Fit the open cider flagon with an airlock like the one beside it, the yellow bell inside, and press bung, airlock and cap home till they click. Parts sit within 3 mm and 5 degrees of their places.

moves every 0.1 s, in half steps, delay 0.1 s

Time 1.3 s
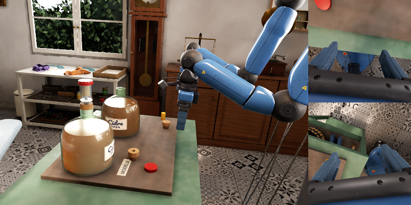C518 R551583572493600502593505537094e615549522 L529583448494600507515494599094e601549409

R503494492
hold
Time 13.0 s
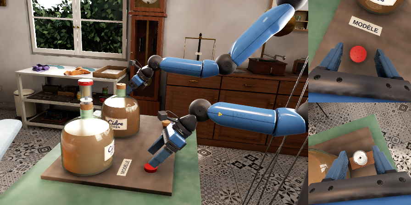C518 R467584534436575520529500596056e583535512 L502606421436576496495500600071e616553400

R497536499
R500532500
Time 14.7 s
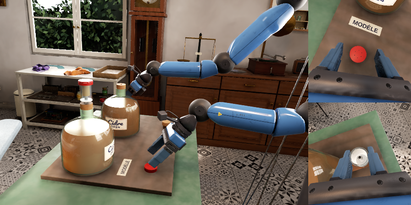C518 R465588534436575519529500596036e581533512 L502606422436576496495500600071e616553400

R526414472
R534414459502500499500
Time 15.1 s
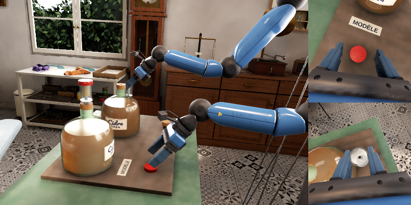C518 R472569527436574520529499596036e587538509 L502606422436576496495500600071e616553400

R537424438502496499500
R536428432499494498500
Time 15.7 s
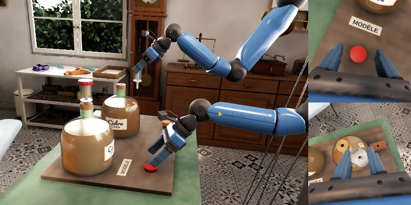C518 R483545505435574516524499597036e591540501 L502606422436576496495500600071e616553400

R504450440
R500464458499496498500
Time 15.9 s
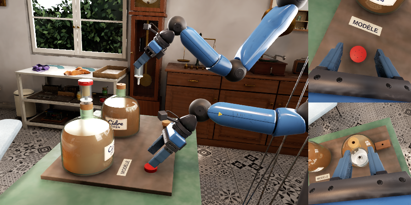C518 R484539497434574515522500598036e589539498 L502605422436576496495500600071e616553400

R499482479
R499494494
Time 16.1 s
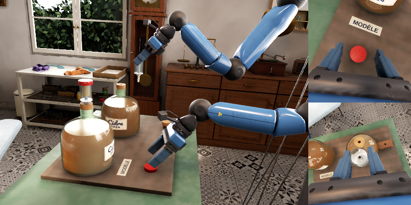C518 R484535493435574514521500598036e587538496 L502606421436576496495500600071e616553400

hold
hold
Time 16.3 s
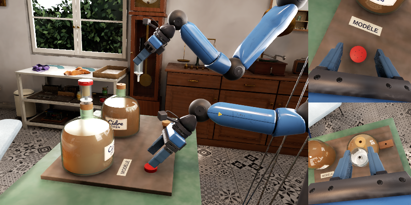C518 R484535493435575514520500598036e587537496 L502606422436576496495500600071e616553400

R469500506
R441502511
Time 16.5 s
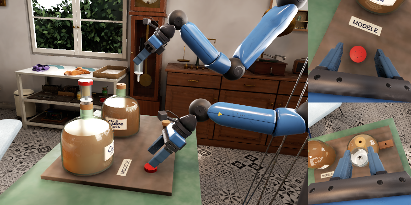C518 R483535493435575513520500598036e587537496 L502605422436576496495500600071e616553400

R435502513
R443504514501500502500
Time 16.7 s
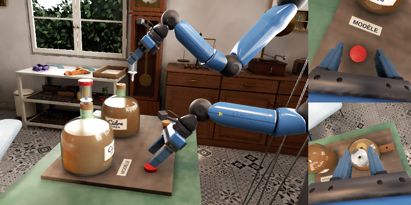C518 R476535494435575514520500598036e582534496 L502605421436576496495500600071e616553400

R454502511
R466502508
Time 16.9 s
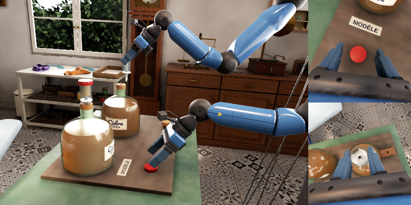C518 R469536496435574514521500598036e578531496 L502606421436576496495500600071e616553400

R478506504
R488512503
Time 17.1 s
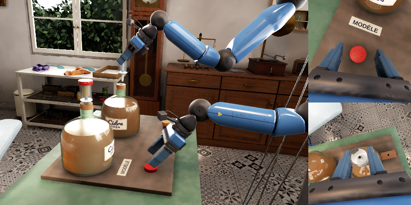C518 R466537496434574514520500598036e576529497 L502606422436576496495500600071e616553400

R496518502
R500522500
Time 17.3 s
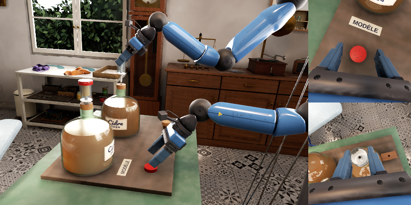C518 R465538497434574514520500598036e575528497 L502605422436576496495500600071e616553400

R500526500
R500528500
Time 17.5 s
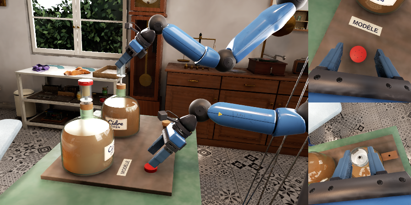C518 R465541497434574514520500598036e576529497 L502606422436576496495500600071e616553400

R500528500
R500528500
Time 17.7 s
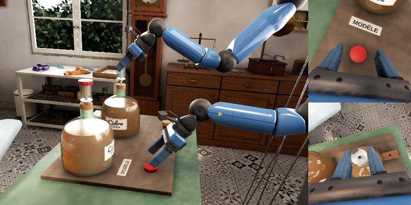C518 R465544497434574514520500598036e577530497 L502605422436576496495500600071e616553400

R500530500499500498500
R500530500499500494500
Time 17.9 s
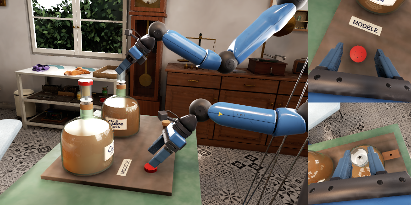C518 R465547497434574514520500598036e578531497 L502605422436576496495500600071e616553400

R498542501500500491500
R498552501499500489500
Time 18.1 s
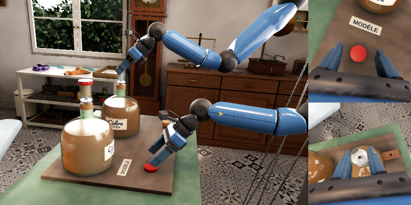C518 R465547497435574514521500598036e578530497 L503605421435576496495500600071e616553400

R498554501499500489500
R498552501
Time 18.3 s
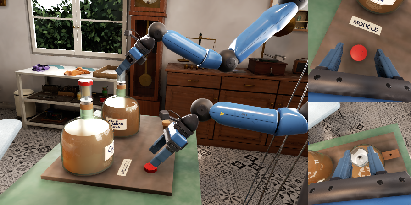C518 R465547496435574514521499598036e577530497 L503605421435576497495500600071e616553400

R498536501498500492500
R499520503498500496500
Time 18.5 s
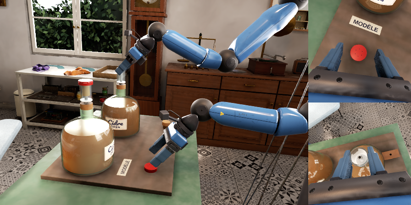C518 R465547496435574514521499598036e577530497 L503605421435576496495500600071e616553400

R501506502499500498500
R500496500498500501500
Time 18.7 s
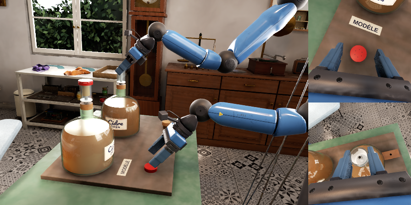C518 R465547497435574514521500598036e577530497 L502606421435576496495500600071e616553400

R500494500
hold
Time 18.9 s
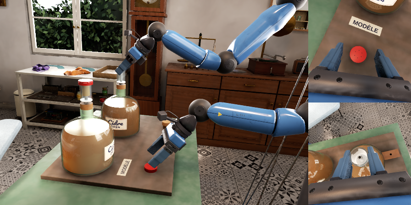C518 R465547497435575514521500598036e578531497 L502606421436576496495500600071e616553400

R500492500
hold
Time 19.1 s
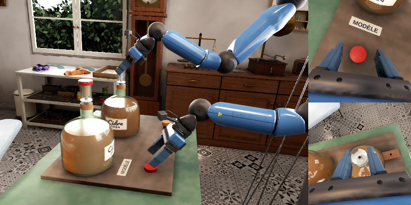C518 R465547497435575514521500598036e578531497 L502605422436576496495500600071e616553400

R500492500499500503518
hold
hold
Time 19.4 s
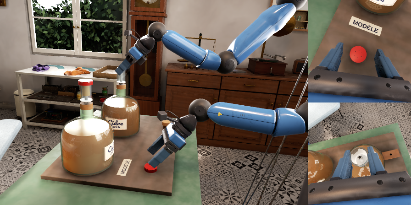C518 R465547497435574514521500598036e578531497 L502606421436576496495500600071e616553400

hold
R503500501500500500500
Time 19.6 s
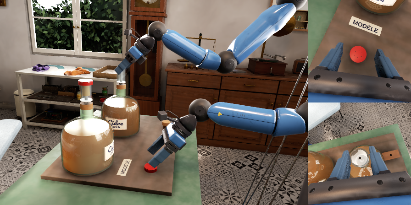C518 R464546497434574514521500598050e578531497 L502605422436576496495500600071e616553400

hold
R504498498
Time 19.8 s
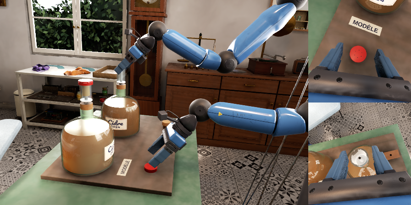C518 R465546497434574514521500598054e578531497 L502605422436576496495500600071e616553400

R514480498
R530466499
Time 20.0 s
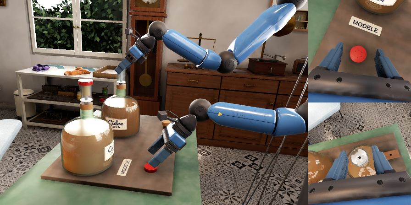C518 R465545497434574514521500598054e578531497 L502606422436576496495500600071e616553400

R559478512500502500500
R582502527499506498495
